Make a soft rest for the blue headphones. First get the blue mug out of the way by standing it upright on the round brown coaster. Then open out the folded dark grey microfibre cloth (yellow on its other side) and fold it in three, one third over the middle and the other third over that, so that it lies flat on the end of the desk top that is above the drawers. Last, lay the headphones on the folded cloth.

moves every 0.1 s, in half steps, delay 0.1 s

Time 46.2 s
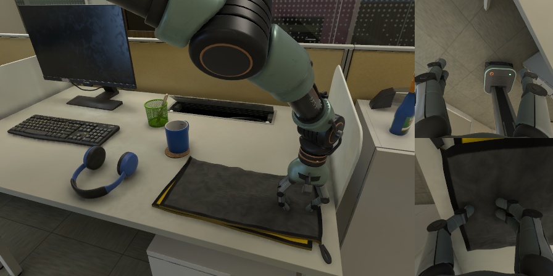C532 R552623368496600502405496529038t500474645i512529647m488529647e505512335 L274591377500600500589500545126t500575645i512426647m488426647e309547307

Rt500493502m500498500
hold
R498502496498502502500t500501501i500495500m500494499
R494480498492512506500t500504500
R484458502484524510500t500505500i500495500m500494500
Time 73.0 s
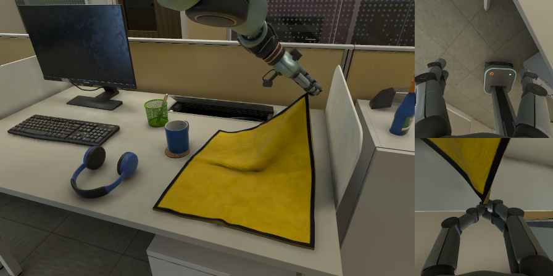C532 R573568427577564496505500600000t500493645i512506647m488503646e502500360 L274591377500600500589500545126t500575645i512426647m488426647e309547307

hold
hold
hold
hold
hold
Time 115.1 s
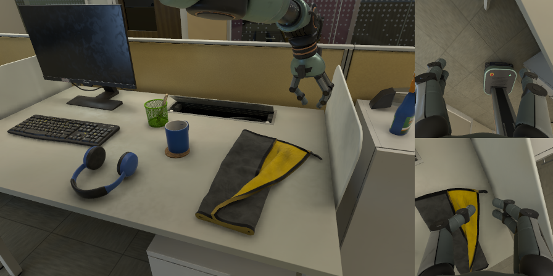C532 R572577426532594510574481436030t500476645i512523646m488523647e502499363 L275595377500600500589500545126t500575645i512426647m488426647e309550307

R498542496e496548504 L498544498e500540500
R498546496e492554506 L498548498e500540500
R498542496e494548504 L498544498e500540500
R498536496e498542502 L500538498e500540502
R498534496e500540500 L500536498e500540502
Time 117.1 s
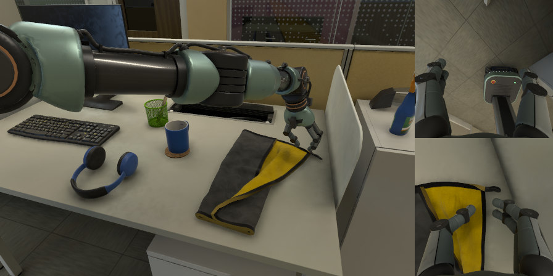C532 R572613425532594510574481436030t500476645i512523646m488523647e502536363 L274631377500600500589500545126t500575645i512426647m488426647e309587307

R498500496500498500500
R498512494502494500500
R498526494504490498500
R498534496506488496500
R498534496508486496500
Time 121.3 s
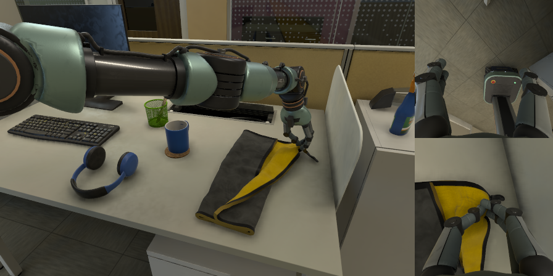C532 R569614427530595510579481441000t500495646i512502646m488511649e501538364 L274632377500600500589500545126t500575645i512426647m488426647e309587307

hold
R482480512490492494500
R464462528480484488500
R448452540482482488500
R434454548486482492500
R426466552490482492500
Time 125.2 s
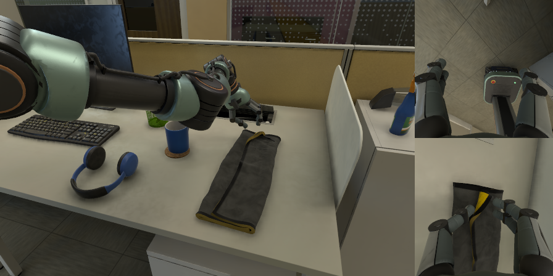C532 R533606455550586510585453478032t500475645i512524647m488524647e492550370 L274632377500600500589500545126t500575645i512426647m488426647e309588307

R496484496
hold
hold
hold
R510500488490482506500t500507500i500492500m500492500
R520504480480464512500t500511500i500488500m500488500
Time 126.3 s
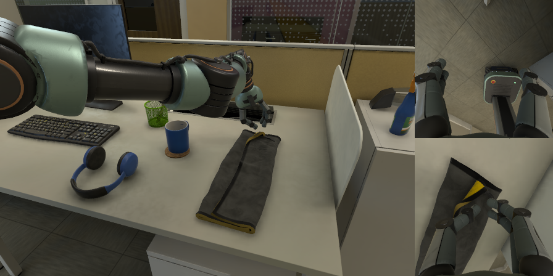C532 R540607448536593508591463517011t500485645i512513647m488514646e498541367 L274632377500600500589500545126t500575645i512426647m488426647e309588307

R534516466490466510500t500501499i500498499m500498499
R526530472498470508500t500498501i500502501m500501501
R516548480504474508500t500496502i500504501
R500546496510478508500
R484532514514482510500
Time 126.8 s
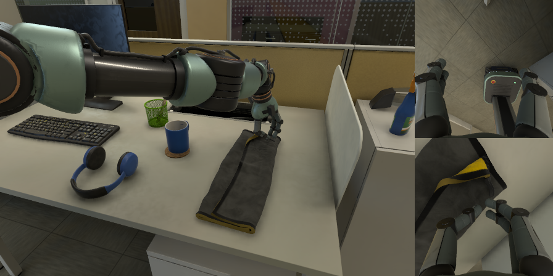C532 R548615441525596512584472546007t500487645i512511646m488511646e500539364 L274632377500600500589500545126t500575645i512426647m488426647e309587307

R474514524514486510500
R468502528514488508500
R466496532514492508500
R468496532512496506500
R468498532512498504500
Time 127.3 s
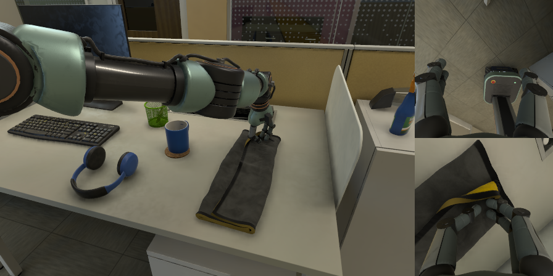C532 R541620449515595527580473553008t500487645i512512646m488511647e499542364 L274632377500600500589500545126t500575645i512426647m488426647e309587307

R466496530510498504500
R466494530508498504500
R466488532508498504500
R464466528504496504500
R462444522500494504500
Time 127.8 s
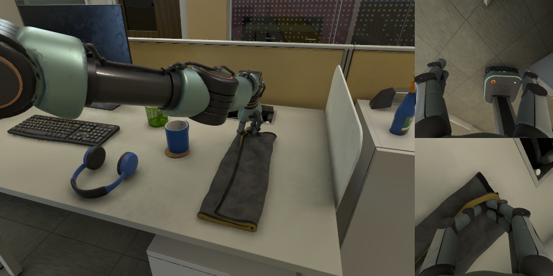C532 R532619458510593535580471552008t500487645i512512646m488511647e496545366 L274632377500600500589500545126t500575645i512426647m488426647e309588307

R468436514498494504500
R478446504496496502500
R488466500496498502500
R496486498
hold
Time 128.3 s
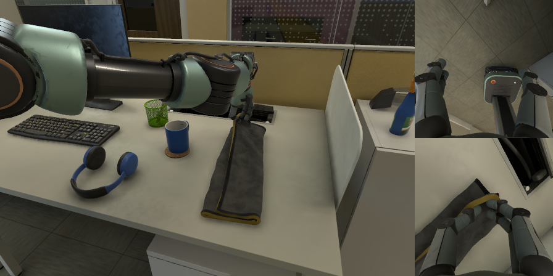C532 R525606462507594533579475556008t500487645i512512646m488511647e498540367 L274632377500600500589500545126t500575645i512426647m488426647e309588307

hold
hold
hold
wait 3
R492512498
R486528502502500500500
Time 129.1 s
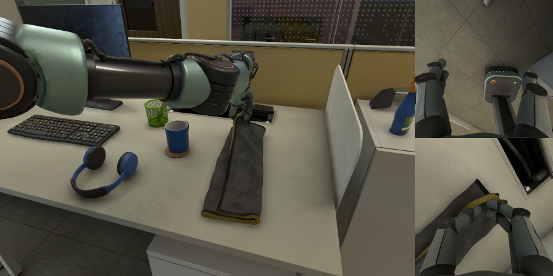C532 R525606462506594533579475556008t500487645i512512646m488511647e497540368 L274632377500600500589500545126t500575645i512426647m488426647e309588307

R484536502
R486536502502500500500
R486534502
R488530500502500500500
R494516498
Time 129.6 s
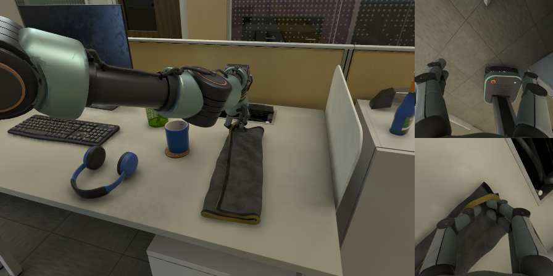C532 R522616464506594534579475556008t500487645i512512646m488511647e493547369 L274632377500600500589500545126t500575645i512426647m488426647e309588307

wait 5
R498496498
hold
hold
R498496496
hold
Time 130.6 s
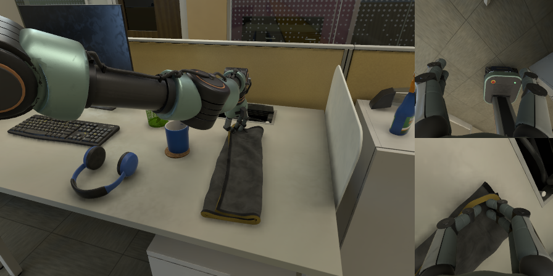C532 R521619464506594535579474556008t500487645i512512646m488511647e492549369 L274632377500600500589500545126t500575645i512426647m488426647e309588307

hold
R498496498492492488500
R496496500484482476500
R492496502480478470500
R494496502480474466500
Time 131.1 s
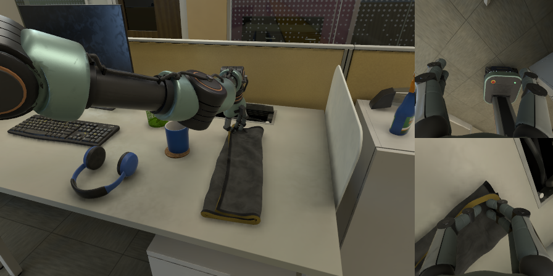C532 R521618464510594531575472560008t500487645i512512646m488511647e490550371 L275632377500600500589500545126t500575645i512426647m488426647e309588307

R494498500478472462500
R494498500478472462500
R494496502480472464500
R494496500480474466500
R494498500482480470500
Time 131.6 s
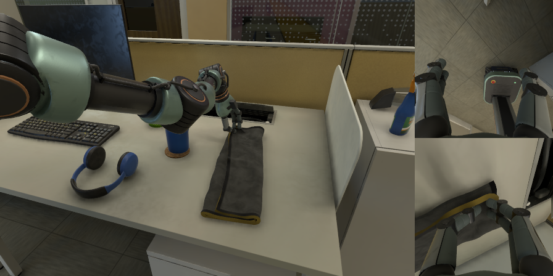C532 R520618465538591517542466584008t500487645i512512646m488511647e481556377 L274632377500600500589500545126t500575645i512426647m488426647e309588307

R496496500486484476500t500496500i500504500m500505500
R498496498492490486500t500490500i500510500m500511500
Rm500510500
hold
hold
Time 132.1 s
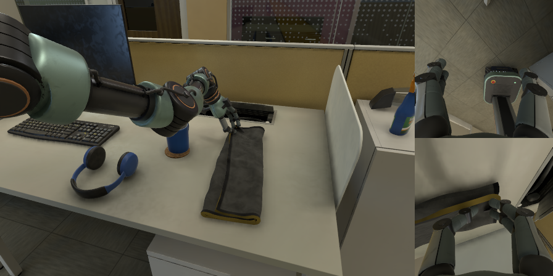C532 R520618465552585513525470592022t500479645i512519646m488519647e475559379 L274632377500600500589500545126t500575645i512426647m488426647e309588307

hold
R498494496
R498482496498502494500
R500468498494502490500
R498458500494504492500
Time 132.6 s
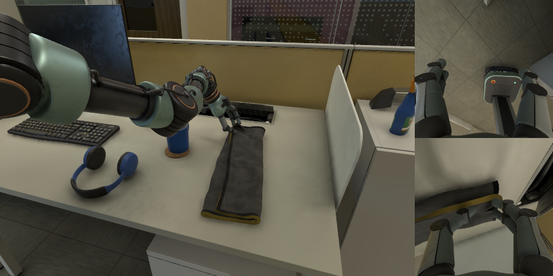C532 R520617465553584513525470592028t500477645i512521646m488522647e475559379 L274632377500600500589500545126t500575645i512426647m488426647e309588307

R498454498496506494500
R498456496496504496500
R500464496498504498500
R500478496
hold
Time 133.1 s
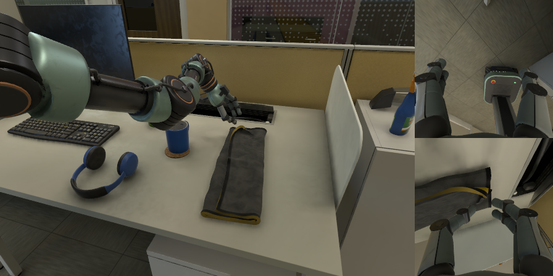C532 R520607465557582507527473592028t500477645i512522646m488522647e474556382 L274632377500600500589500545126t500575645i512426647m488426647e309588307

hold
hold
hold
hold
hold
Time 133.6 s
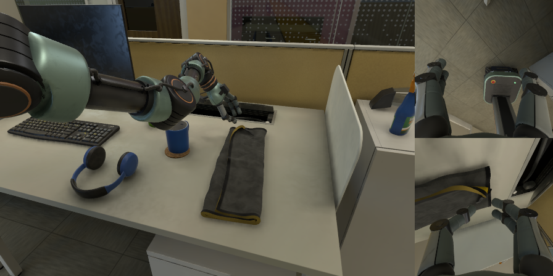C532 R520606465558581507528473592028t500477645i512522646m488522647e474556382 L274632377500600500589500545126t500575645i512426647m488426647e309588307

R508500496508504510500m500499500
R516502494516510524500t500504499i500497499m500496499
R526502492522514530500t500502500i500498500m500498500
R528504492524516532500t500505499i500496499m500496499
R530504490524520532500t500500501i500500501m500500501
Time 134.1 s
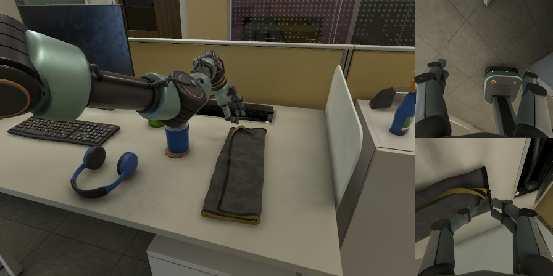C532 R523607465546588512537468587024t500479645i512520646m488520646e480553379 L274632377500600500589500545126t500575645i512426647m488426647e309588307

R530506490524522534500m500501500
R530506492524520532500m500501500
R530506492524520530500
R522504492522516528500
R516502492520512524500
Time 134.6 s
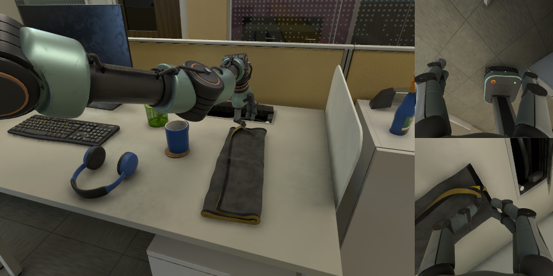C532 R531610464520594527565466568024t500479646i512520647m488520646e490547374 L274632377500600500589500545126t500575645i512426647m488426647e309588307

R510498494512508514500
hold
hold
hold
hold
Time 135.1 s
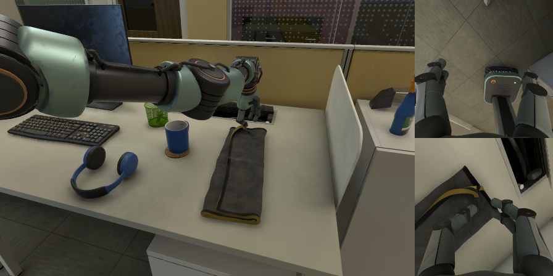C532 R533610463513593533571468563024t500479646i512520647m488520646e492545372 L274632377500600500589500545126t500575645i512426647m488426647e309587307

hold
R498514496502498500500
R496530494
R496536494502498502500
R496534494
R498520496502500500500
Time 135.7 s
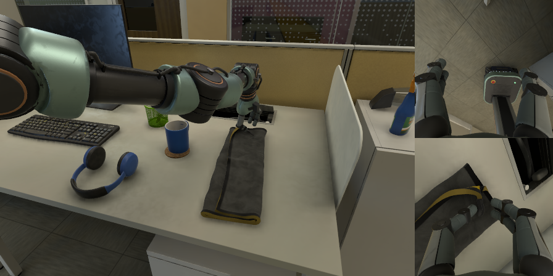C532 R533616463512593534570467563024t500479646i512520647m488520646e491547372 L274632377500600500589500545126t500575645i512426647m488426647e309588307

R498504496502500500500
hold
hold
hold
R498498498t500506500i500494500m500495500
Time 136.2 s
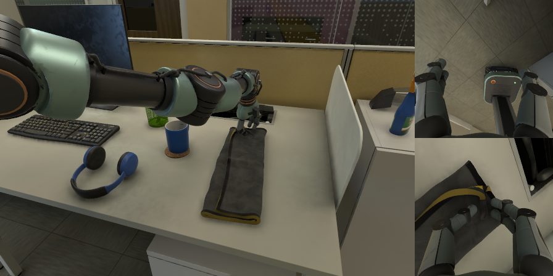C532 R533619463512593535570467563024t500479646i512520647m488520646e490548373 L274632377500600500589500545126t500575645i512426647m488426647e309588307

hold
Rt500506500i500494500
Rt500506500i500494500m500495500
Rt500506500i500494500m500495500
Rt500506500i500494500m500495500
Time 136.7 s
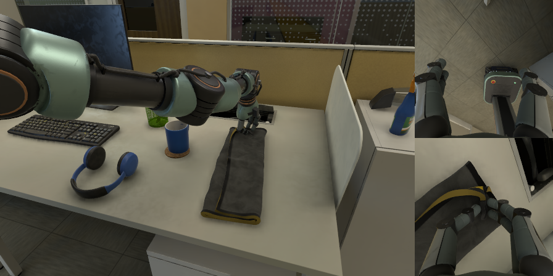C532 R532619463512593535570467563012t500486646i512514647m488515646e490548373 L274632377500600500589500545126t500575645i512426647m488426647e309588307

Rt500506500i500494500m500495500
Rt500506499i500494499m500495500
Rt500507499i500493499m500495500
Rt500507499i500492499m500494500
Rt500502499m500493499
Ri500496498m500492499
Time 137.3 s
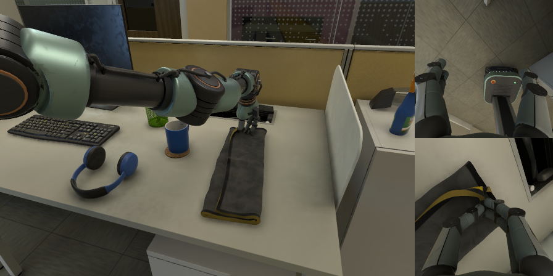C532 R533619463512593535570467563000t500492647i512508649m488509648e490548373 L274632377500600500589500545126t500575645i512426647m488426647e309588307

Rt500506497i500494497m500496498
Rt500514494i500489495m500491496
Rt500522489i500483492m500486492
Rt500526486i500479490m500482491
Rm500482491
Ri500480490m500483491
R496488498
R490472502500498504500
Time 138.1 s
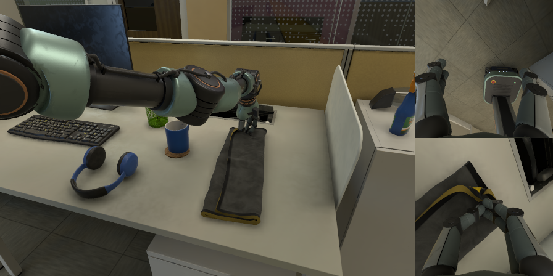C532 R532619463512593535570467563000t500494646i512506648m488505647e490548373 L274632377500600500589500545126t500575645i512426647m488426647e309588307

R488470504500496504500
R492482500
hold
hold
R496496500498482494500
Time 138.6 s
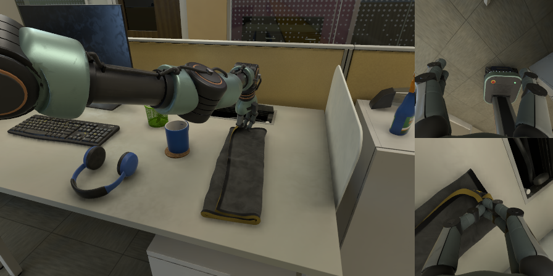C532 R531615464510593535570469564000t500494646i512506648m488505647e491547373 L274632377500600500589500545126t500575645i512426647m488426647e309588307

R494494504494464486500
R490494506492456480500
R488494508492452478500
R488494508494448476500
R490492508494446476500
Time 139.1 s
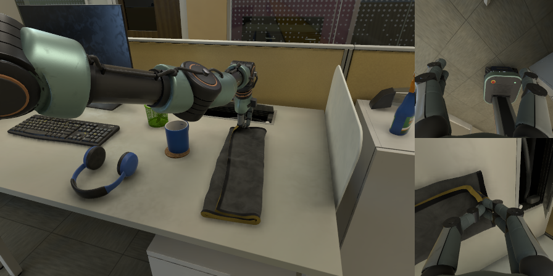C532 R529614466512594533537465586000t500494646i512506648m488505647e488547375 L274632377500600500589500545126t500575645i512426647m488426647e309588307

R490492508492446474500
R488494508490444474500
R486496508490442472500
R488496508490444474500
R490498508490442472500
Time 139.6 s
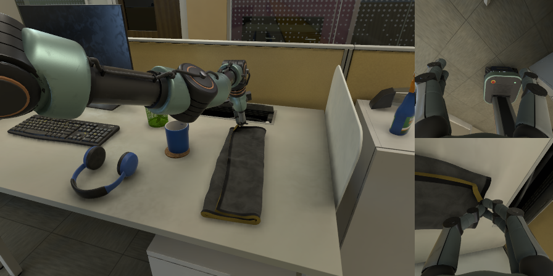C532 R527614469516593533486469594000t500494646i512506648m488505647e486548377 L274632377500600500589500545126t500575645i512426647m488426647e309588307

R490500508490442474500
R490500508490444474500
R490500508490444474500
R490500508490442472500
R490500508490442474500
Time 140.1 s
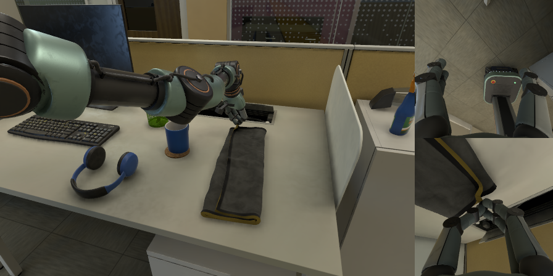C532 R524615473522591535429490570000t500494646i512506648m488505647e484550378 L274632377500600500589500545126t500575645i512426647m488426647e309588307

R490502506490442474500
R490500504490442476500
R492502502488444476500
R494502500488444476500
R494502500488446476500
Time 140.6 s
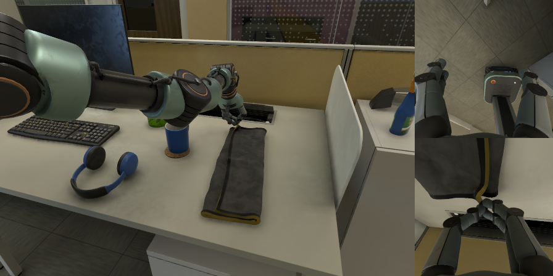C532 R522616475523590538404516522000t500494646i512506648m488505647e483552378 L274632377500600500589500545126t500575645i512426647m488426647e309588307

R494502498488448476500
R492504498488450476500
R492504500490452478500
R494500500492456482500
R496500498492464484500
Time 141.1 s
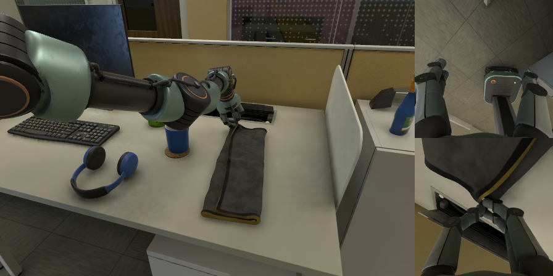C532 R520618476524589540410536474000t500494646i512506648m488505647e482553377 L274632377500600500589500545126t500575645i512426647m488426647e309588307

R498498498494478490500
hold
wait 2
Rt500520489i500484492m500486493
Rt500505495i500497496m500499497
Rt500488499i500512499m500513500
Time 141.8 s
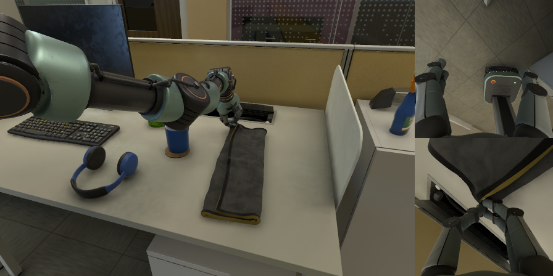C532 R520618476524589540417540461000t500494646i512506648m488505647e482554377 L274632377500600500589500545126t500575645i512426647m488426647e309588307

Rt500482500i500517499m500517500
Rt500480501i500519500m500520501
Rt500488500i500511500m500511500
Rt500496500i500504500m500504500
hold
